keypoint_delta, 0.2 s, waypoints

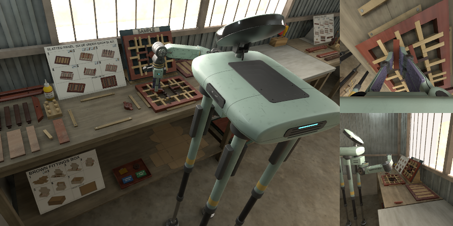R 2 772 1179, 0 100 0, -12 0 99, 13. Base. Camera 861, 7 63 77, 99 -11 0

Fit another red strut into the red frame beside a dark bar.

R515502508503501515500501488 B500500500
